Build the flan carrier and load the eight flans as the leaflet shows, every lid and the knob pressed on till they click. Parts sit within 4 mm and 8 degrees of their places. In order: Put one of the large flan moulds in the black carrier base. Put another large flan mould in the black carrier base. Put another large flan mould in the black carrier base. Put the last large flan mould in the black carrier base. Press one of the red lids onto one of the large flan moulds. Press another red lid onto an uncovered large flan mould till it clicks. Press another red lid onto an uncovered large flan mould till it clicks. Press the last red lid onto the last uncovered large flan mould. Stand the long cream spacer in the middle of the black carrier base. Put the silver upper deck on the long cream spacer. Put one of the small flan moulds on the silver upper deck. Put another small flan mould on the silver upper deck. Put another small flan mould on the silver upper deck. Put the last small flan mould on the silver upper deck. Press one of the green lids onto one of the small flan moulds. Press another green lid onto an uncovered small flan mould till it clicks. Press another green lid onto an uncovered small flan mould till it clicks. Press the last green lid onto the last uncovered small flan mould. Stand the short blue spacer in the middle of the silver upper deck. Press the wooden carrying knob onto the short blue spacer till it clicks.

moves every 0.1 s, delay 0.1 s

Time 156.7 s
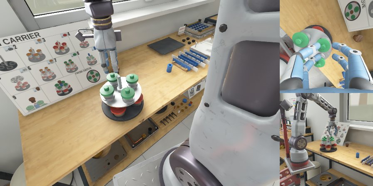C548 R476574354500600500484500599030t519477647i518523646m482524647r482477647e524470284

R546506533500497499500
R546508532501497499500
R546511532501497499500
R547512531501497500500
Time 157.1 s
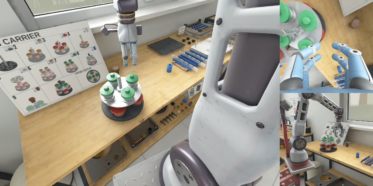C548 R492576365500600499481501598030t519477647i518523646m482523647r482477647e526471288

R547514530500497500500
R546514529500497499500
R546516529500497499500
R546517528501497499500
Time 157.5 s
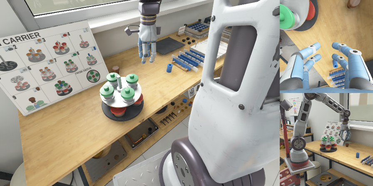C548 R511581377499600499477501597030t519477647i518523646m482523647r482477647e530473297

R547519528501497499500
R546520528500497499500
R544522528500497500500
R541524526
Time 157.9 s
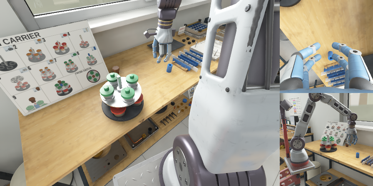C548 R530588388500600499473500596030t519477647i518523646m482523647r482477647e535477308

R533524521501499499500
R523522515501499499500
R511515508
R504509503
